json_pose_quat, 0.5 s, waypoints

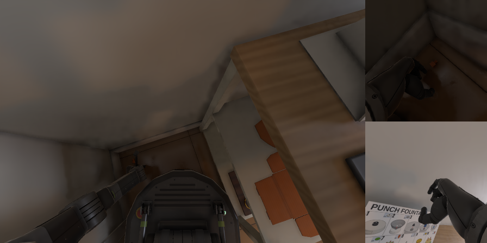R 497 -400 1134, 50 0 -87, 87 0 50, 26, tips 16 19 106, 16 76 107, 6 44 74, -10 41 66, -21 39 60. L 273 274 33, 12 -23 -97, 9 -97 24, 32, tips 15 -14 124, 15 -79 125, 6 -43 75, -10 -40 67, -21 -39 60. Base. Head 0 46. Camera 299 -1 1007, 27 0 -96, 0 -100 0
{"right": {"position": [0.497, -0.400, 1.134], "rotation": [0.182, 0.684, 0.682, 0.184], "gripper": 0.026, "thumb": [0.016, 0.019, 0.106], "index": [0.016, 0.076, 0.107], "middle": [0.006, 0.044, 0.074], "ring": [-0.010, 0.041, 0.066], "little": [-0.021, 0.039, 0.060]}, "left": {"position": [0.273, 0.274, 0.033], "rotation": [0.120, 0.990, 0.051, 0.056], "gripper": 0.032, "thumb": [0.015, -0.014, 0.124], "index": [0.015, -0.079, 0.125], "middle": [0.006, -0.043, 0.075], "ring": [-0.010, -0.040, 0.067], "little": [-0.021, -0.039, 0.060]}, "base": [0.000, 0.000, 0.000], "head": [-0.001, 0.803]}

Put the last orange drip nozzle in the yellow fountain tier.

{"right": {"position": [0.496, -0.400, 1.134], "gripper": 0.025, "thumb": [0.016, 0.018, 0.107], "ring": [-0.010, 0.041, 0.065], "little": [-0.021, 0.039, 0.059]}, "left": {"position": [0.261, 0.303, 0.029], "rotation": [0.094, 0.992, 0.069, 0.057], "middle": [0.006, -0.043, 0.074]}}
